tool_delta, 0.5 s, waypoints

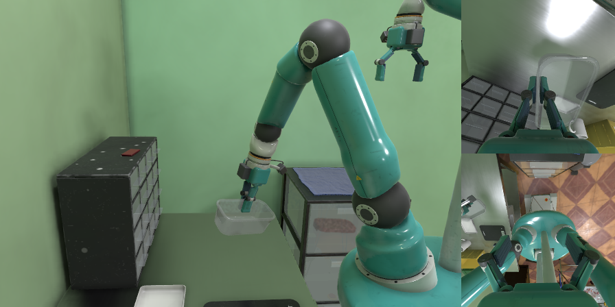R 447 31 868, 0 100 0, 99 0 12, 96. L 48 385 836, -23 97 4, 45 14 -88, 5. Camera 540, 0 26 96, 100 -2 0

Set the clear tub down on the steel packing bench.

R500500500 L523529584474521517496
